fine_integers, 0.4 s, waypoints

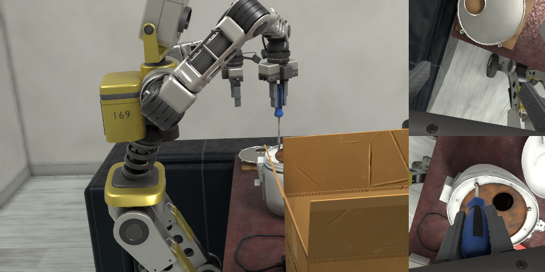R 380 39 320, -2 -2 -100, 87 50 -2, 24. L 287 391 241, 0 0 -100, 0 -100 0, 110. Base. Camera 97 -1621 817, 3 94 -33, 100 -6 -7
37955,3863,31974,-15721,-27125,394,2393,28691,39064,24085,31415,14,16,11000,0,0,0

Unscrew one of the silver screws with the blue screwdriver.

37233,3212,31473,-13418,-28583,-496,0,28742,39056,24088,31416,16,5,11000,5,0,0
